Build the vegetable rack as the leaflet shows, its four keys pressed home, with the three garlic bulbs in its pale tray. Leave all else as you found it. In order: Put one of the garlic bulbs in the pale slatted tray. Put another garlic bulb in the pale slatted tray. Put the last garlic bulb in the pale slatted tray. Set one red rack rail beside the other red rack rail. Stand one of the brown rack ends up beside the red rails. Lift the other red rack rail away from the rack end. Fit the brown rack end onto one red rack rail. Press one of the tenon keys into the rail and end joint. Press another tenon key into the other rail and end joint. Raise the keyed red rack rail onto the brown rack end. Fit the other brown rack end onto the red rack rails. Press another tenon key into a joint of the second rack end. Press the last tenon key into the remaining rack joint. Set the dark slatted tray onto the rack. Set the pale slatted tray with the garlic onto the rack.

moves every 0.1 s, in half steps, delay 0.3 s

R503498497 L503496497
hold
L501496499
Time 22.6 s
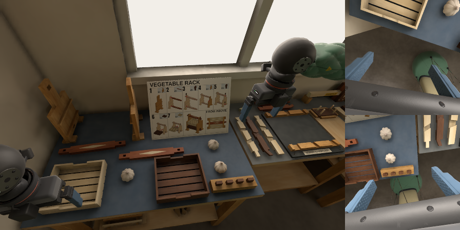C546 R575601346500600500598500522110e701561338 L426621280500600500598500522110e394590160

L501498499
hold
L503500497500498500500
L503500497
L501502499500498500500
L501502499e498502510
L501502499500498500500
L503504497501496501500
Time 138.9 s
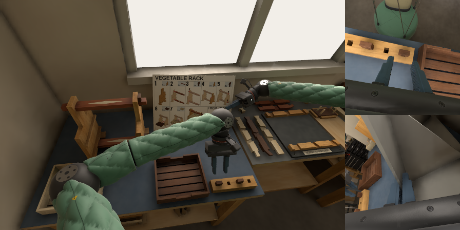C546 R575649408414543474499550587003e708584336 L551657322506584446401501489035e438611289

R493496490500494500500
R493496490500494500500
R495496491500494500500
R495496491500494500500
R495496491500494500500
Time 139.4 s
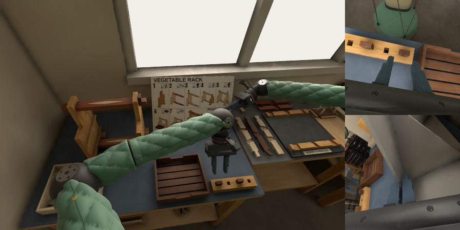C546 R574649406415543470495550586003e706585337 L551657322506584446401501489035e438611289

R495496491
R495496491500496500500
R495496491500494500500
R496496493501494501500
R497496494
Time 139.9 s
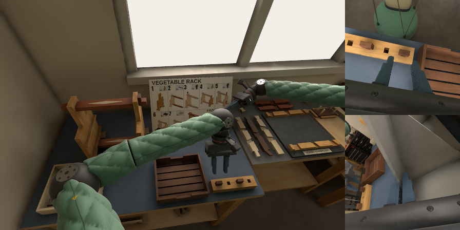C546 R572649405417544466491550586003e705585338 L551657322506584446401501489035e438611289

hold
hold
L497510491
L495524486
L496534479
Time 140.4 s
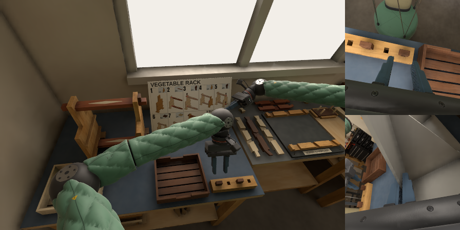C546 R572649404418544464489550586003e704585338 L551657322506584446401501489035e438611289

L499534476500498500500
L501530477
L499524482
L500512489
R499496499499498501537 L499502496500500500465
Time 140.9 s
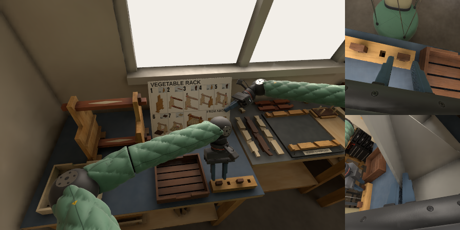C546 R572649404418544464489550586003e704585338 L551665318507584446401501489035e437615287

hold
hold
R499498496501500501500
R501496499 L500494497
R515488505 L500478497e504490507
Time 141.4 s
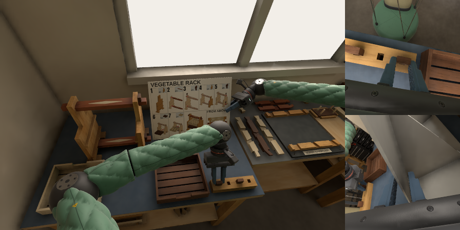C546 R572649404418543463488550586035e703585339 L551668316507584446401501489025e436617285

R529480511 L499460499e500478508
R539476515 L497450500501498501500
R543474517 L493446504501494501500
R543472517 L477442519504490502500
R543472517e497496503 L461438537507486504500
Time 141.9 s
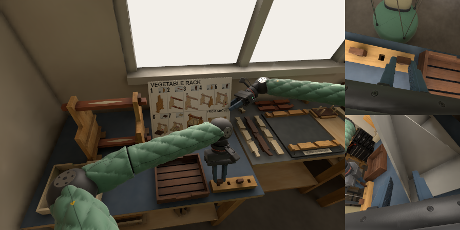C546 R578646406417543463488550586040e706584337 L551661316507584446401500488025e436613286

R539476507e503492497 L448434550507486507500
R540478495 L438430559507486507500
R550472477 L433432563507486507500
R563470462 L432436562507486507500
R575458451 L430430566507486507500
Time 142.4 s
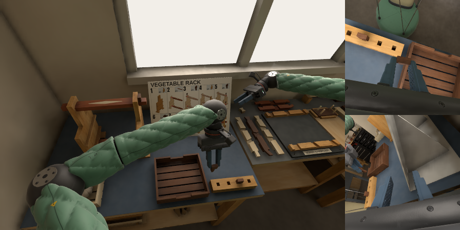C546 R590640410418543463488550586040e712580334 L539644328509587452403497476025e430601284

R576456447 L431432563507488507500
R573458447 L428434566508488506500e493458501
R565460452e545492463 L425436566508486506500e496460501
R549470462e530486471 L423436565507486507500e503464506
R530474474 L425434566508488506500e505460509
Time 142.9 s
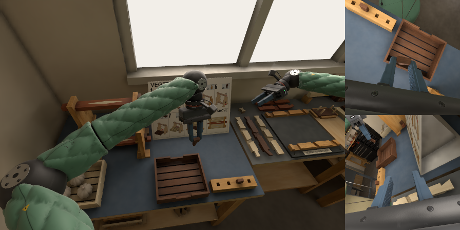C546 R607632399417543464488550586040e728576323 L523628344509590458407493465025e426592281

R515492483 L423442565508488506500
L421438564507486504500e507462507
L419440563507486504500e507424504
L421442562508486506500e511392503
L419440560508484506500e517384500
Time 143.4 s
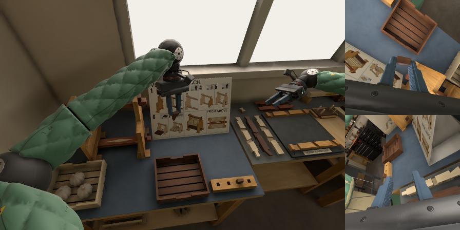C546 R617626392417543463488550586040e739574313 L502611363510593465413491452025e424581280

L416440560508484503500e524414510
R500498497 L414444560508484503500e524456513
L411448560508484503500e526478522
L408452557508482503500
L408456554508482503500
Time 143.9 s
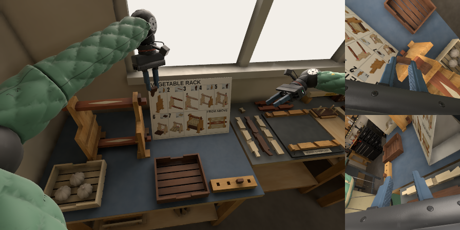C546 R618626392417543463488550586040e739573313 L478594382511596473422492438025e426554278

L408460549507482502500
L405462546506480500500e540492539
L400468543507478499500e541494541
L396476538507476499500e544498544
L390490530507474496500
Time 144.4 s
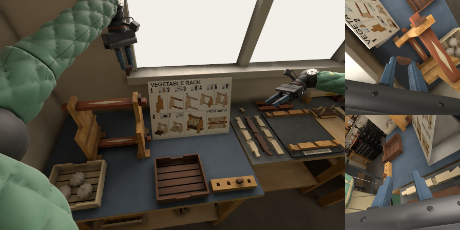C546 R617626392418543463488550586040e739573313 L452583397515597481434495425025e430550282

L389502520506472494500
L392524503504470493500
L404540489503470492500
L412556474502472487500e497542506
L420568460500474486500e480546491
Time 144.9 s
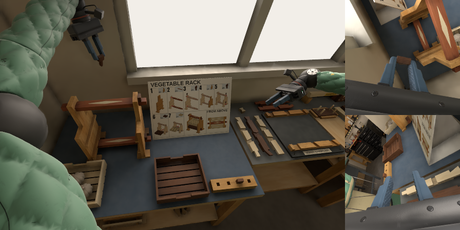C546 R617626392418543463488550586040e739573313 L426580405522597490452502412025e434550286

L433578450499476487500e468556475
L448582445499476487500e460558469
L460588441499478487500e456560459
L470586440497482489500e461558457
L478588436496484487500e464560457
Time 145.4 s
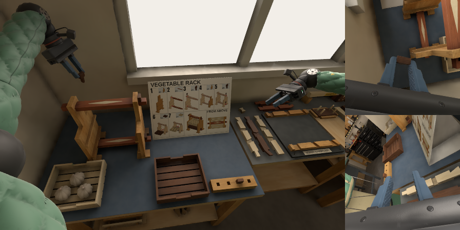C546 R617626392418543463488550586040e739573313 L403601395536593498479506402025e420563274

L485588437497484489500e467554454
L490596435497484489500e467564451
L497592436497486489500e474564453
L503594436496486490500e477554456
L510592441496484490500e481546460
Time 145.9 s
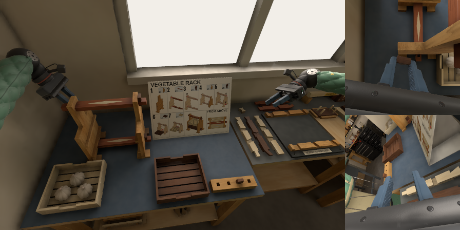C546 R617626392418543463488550586040e739573313 L397626378546589502496505400025e406577253

L520590445496484490500e485546459
R501494499 L527578455497486491500e491536467
L528562471497490494500e499532490
L526540487499492496500e503522506
L517516495
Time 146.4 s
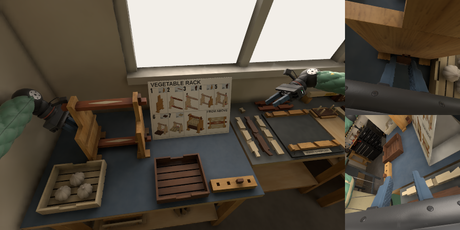C546 R617626392418543463488550586040e739573314 L400652363553585506510501401025e398588236

hold
hold
hold
hold
hold
R504498499 L504496499
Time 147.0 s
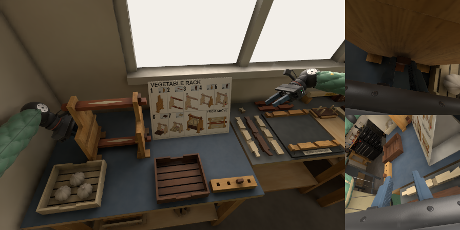C546 R617626392418543463488550586040e739573314 L403658362554584508514500401025e398590233

R507500499 L506496500
L506494500
hold
hold
hold
L501498499
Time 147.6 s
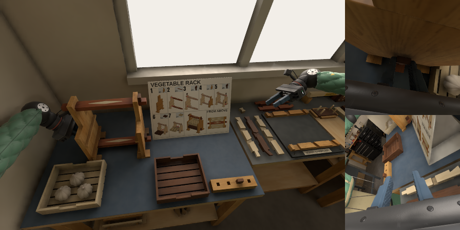C546 R617627392418543463488550586040e739573313 L404658362554584508514500401025e398590234

L501504499500498500500
L504508499
L503508497
L501506499
L501506499
L501506499
L501508499
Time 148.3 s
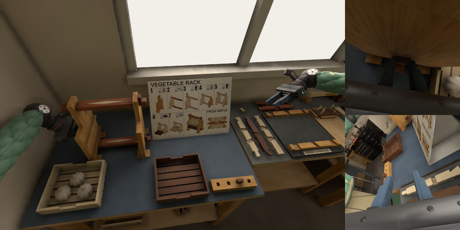C546 R617627392418543463488550586040e739573313 L404660362554584508515500401025e398591234

L503508497
L503506497
L501506499
L501508499
L503508497
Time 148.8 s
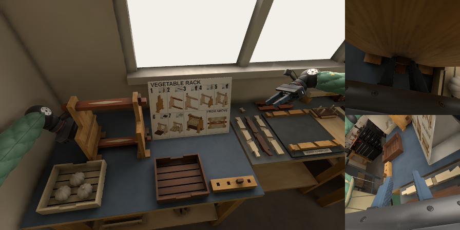C546 R617627392418543463488550586040e739573313 L404663362554584508515500401025e398593234

L503508497
L501508499
L501508499
L501512499
R500498500 L501518499
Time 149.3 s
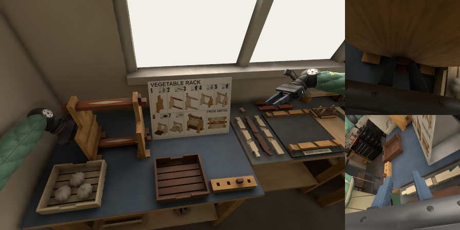C546 R617627392418543463488550586040e739573313 L404666362554584508515500401025e398594234

L501522499
L501498499500500500500
R499498499 L501498499499500501500
hold
hold
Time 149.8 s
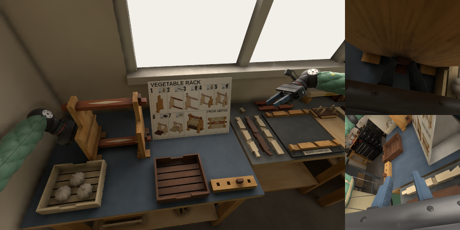C546 R618626392418543463488550586040e739574314 L404666362555583508515500401025e399595235

hold
hold
hold
L501496499
hold
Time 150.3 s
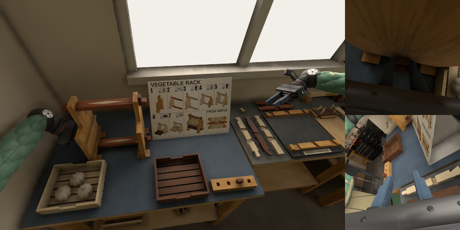C546 R617626392418543463488550586040e739573313 L404666362555583508514500401025e398594235

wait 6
L501496499500500500511
hold
hold
hold
L500494497
L492480494
L482466492501500501500
L482462484501504504500
